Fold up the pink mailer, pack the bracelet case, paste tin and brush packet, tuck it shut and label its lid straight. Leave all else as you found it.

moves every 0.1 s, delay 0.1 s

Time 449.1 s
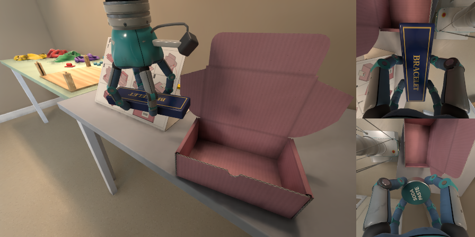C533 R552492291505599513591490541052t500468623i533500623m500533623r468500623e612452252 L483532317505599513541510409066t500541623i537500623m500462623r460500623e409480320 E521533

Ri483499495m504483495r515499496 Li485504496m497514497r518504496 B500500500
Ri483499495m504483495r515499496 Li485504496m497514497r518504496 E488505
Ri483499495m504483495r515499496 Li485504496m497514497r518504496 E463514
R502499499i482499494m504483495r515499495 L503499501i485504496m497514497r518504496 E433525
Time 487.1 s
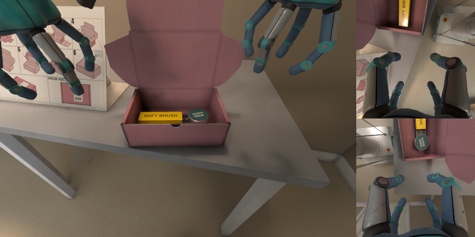C542 R540522316500599513581492558060t500464623i537500623m500537623r462500623e610466291 L451525308500599513586507449072t500542623i543500623m500457623r457500623e383476280 E498542

R503488513500525503500t500505500i495500500m500495500r505500500 L502482522501473496500t500492500m500509500r509500500
R503488512500524503500i495500500m500496500r504500500 L502482522501473496500t500496499i493500499m500507499r507500499
R503488512500524503500t500504500m500495500r505500500 L502482522501473496500t500497500i497500500m500503500r503500500
R504489513500525504500t500504499i494500499m500495499r506500499 L503483522500473496500t500497499i496500499m500504499r503500499
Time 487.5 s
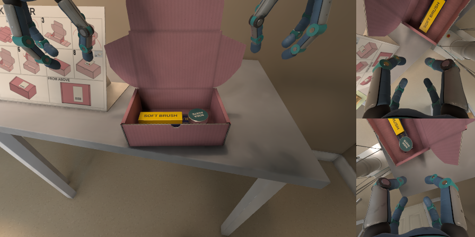C542 R541517322499599514597497525051t500468623i532500623m500532623r467500623e609465291 L452518318500599514599502487053t500533623i533500623m500467623r467500623e387473283 E498542

R503489514500525504500t500502500i498500500m500498500r502500500 L503484523500473496500t500493499i491500498m500509498r509500498
R502489514500525504500t500503499i495500499m500496499r504500499 L503486524499473496500t500499500i498500500m500502500r502500500
R501490515499524504500t500500501i501500500m500500501r499500500 L503489526498473495500t500495499i493500498m500507498r507500498
R501492517497524504500 L504493528496474493500t500501501i502500501m500498501r498500501
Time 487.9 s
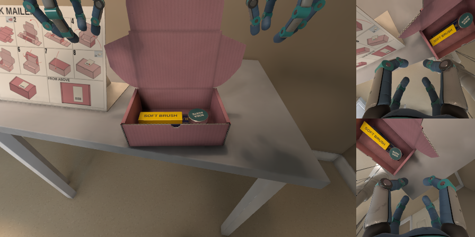C542 R542513328499599514599503487044t500471623i528500623m500528622r472500622e608464292 L453512329501599512596496528043t500529622i528500622m500472622r472500622e392471287 E498542

R500494520496524505500 L504497530494475492500
R498496523495523506500t500499500r499500501 L505500531492476492500
R497499526493522507500 L505502530491479493500
R495501528492521507500 L504503526492482494500
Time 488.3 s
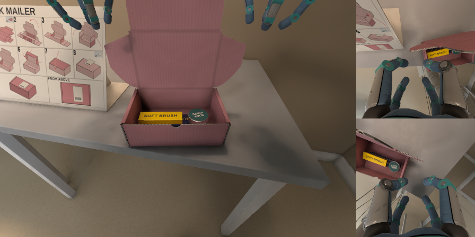C542 R542511338494600507588508453046t500470623i529500623m500529624r470500623e603465294 L455512342509600503578491561045t500529623i529500623m500471623r471500623e402472291 E498542

R495502527492520507500 L502501515496489496500
R495502523493517506500
R497500513496510503500
R499499503
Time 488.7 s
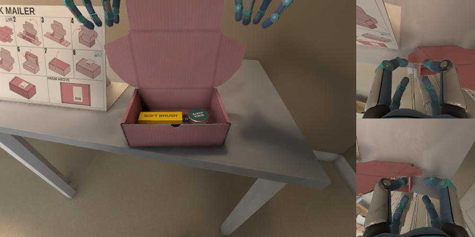C542 R539513349486599498571509430046t500470623i530500623m500529624r470500623e596467297 L456513348514599498569491572045t500529623i529500623m500471623r471500623e405472292 E498542

R500499499500500500500 L500499499
hold
hold
R499509499t500505500i497500501m500495500r505500500 L501509498t500496500i496500500m500504500r504500500
